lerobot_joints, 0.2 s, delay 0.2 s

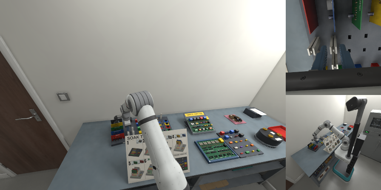R joints -18 46 89 0 46 -80, 635 182 98, 0 0 -100, 99 14 0, 26. Torso joints 583. Base. Camera 14 136 791, 86 -13 -49, -15 -99 0
{"j1.pos": -17.6, "j2.pos": 45.9, "j3.pos": 88.7, "j4.pos": -0.1, "j5.pos": 45.6, "j6.pos": -80.5, "grip.pos": 23, "t1.pos": 583.4, "forward.pos": 0.0, "left.pos": 0.0, "turn_left.pos": 0.0}

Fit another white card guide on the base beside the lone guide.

{"j1.pos": -17.6, "j2.pos": 47.1, "j3.pos": 89.1, "j4.pos": 0.0, "j5.pos": 43.7, "j6.pos": -80.3, "grip.pos": 23, "t1.pos": 583.5, "forward.pos": 0.0, "left.pos": 0.0, "turn_left.pos": 0.0}
